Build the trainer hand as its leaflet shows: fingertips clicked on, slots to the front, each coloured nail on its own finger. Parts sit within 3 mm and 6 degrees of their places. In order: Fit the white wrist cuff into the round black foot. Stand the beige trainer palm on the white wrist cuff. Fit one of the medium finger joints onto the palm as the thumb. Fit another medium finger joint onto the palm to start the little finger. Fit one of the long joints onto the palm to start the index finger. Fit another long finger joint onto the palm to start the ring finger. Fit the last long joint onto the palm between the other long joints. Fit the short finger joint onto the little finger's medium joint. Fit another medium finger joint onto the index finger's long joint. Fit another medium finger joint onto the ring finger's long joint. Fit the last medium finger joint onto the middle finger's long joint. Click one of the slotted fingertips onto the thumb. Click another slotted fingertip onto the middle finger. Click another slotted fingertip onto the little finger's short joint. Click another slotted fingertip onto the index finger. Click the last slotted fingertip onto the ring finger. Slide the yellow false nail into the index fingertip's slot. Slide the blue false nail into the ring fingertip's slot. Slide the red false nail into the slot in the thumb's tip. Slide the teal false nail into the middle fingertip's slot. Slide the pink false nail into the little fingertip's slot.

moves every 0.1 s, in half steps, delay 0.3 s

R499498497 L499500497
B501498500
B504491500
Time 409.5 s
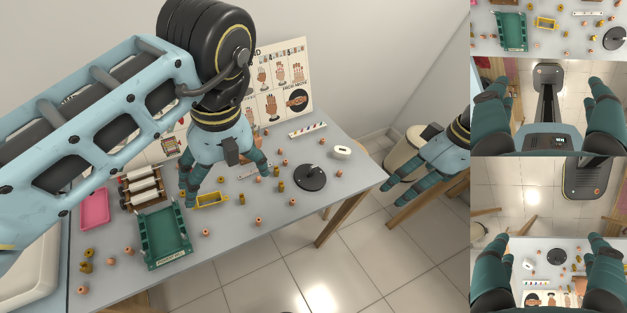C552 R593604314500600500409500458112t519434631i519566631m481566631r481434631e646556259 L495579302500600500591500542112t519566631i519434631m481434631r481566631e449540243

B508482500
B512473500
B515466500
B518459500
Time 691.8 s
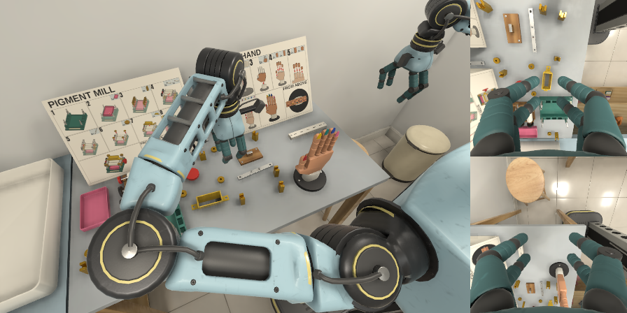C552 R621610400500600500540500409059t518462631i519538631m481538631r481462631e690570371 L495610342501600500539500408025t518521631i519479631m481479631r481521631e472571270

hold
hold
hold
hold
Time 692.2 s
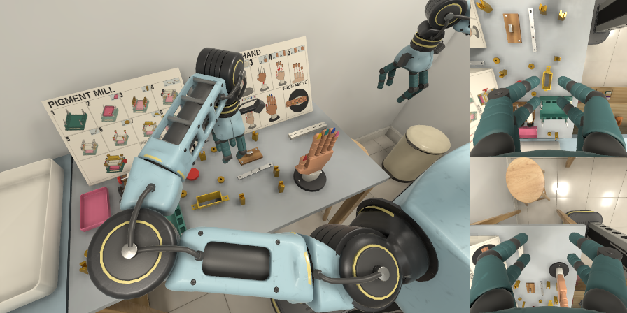C552 R621610400500600500540500409059t518462631i519538631m481538631r481462631e690570371 L495610342501600500539500408025t518521631i519479631m481479631r481521631e472571270

done
